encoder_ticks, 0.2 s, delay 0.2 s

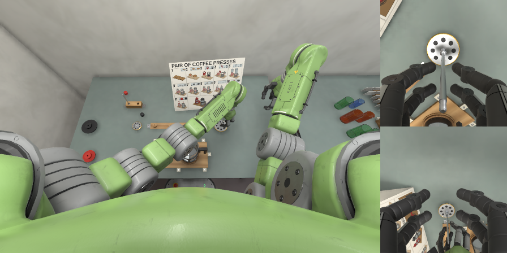R joints 24 -11 86 35 125 142 -79, 483 -375 261, 0 1 -100, -100 0 0, 37, tips 18 -27 146, 18 27 146, -18 27 146, -18 -27 146. L joints -45 25 29 38 144 112 -127, 458 -179 113, -1 0 -100, -71 -71 0, 22, tips 18 19 147, 18 -19 147, -18 -19 147, -18 19 147. Torso joints 832. Base. Head 0 66. Camera 93 -3 856, 40 0 -91, 0 -100 0
2319,1918,3026,2452,3470,3662,1149,37,18,-27,146,18,27,146,-18,27,146,-18,-27,146,1538,2329,2373,2482,3684,3319,607,22,18,19,147,18,-19,147,-18,-19,147,-18,19,147,832,0,0,2048,2048,2799

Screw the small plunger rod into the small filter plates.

2319,1917,3027,2452,3470,3662,1149,37,18,-27,146,18,27,146,-18,27,147,-18,-27,146,1539,2293,2477,2498,3614,3446,537,22,18,19,147,18,-19,147,-18,-18,147,-18,18,147,832,0,0,2048,2048,2798
